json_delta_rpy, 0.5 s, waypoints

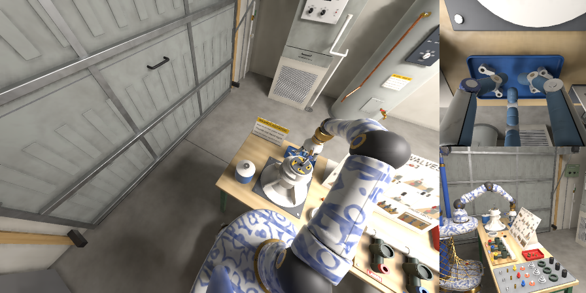R 620 24 764, 0 1 -100, 50 86 0, 19, tips 0 -17 147, 15 9 146, -15 8 146. Base. Camera 1 190 1483, 48 31 -82, 54 -84 0

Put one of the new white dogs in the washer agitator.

{"arm": {"position": {"x": -13.1, "y": -52.8, "z": -3.0}, "rotation": {"roll": 0.0, "pitch": -0.1, "yaw": -0.8}, "thumb": {"thumb_x": 0.0, "thumb_y": 0.1, "thumb_z": 0.0}, "index": {"index_x": 0.1, "index_y": 0.1, "index_z": 0.0}, "middle": {"middle_x": 0.0, "middle_y": 0.1, "middle_z": 0.0}}}
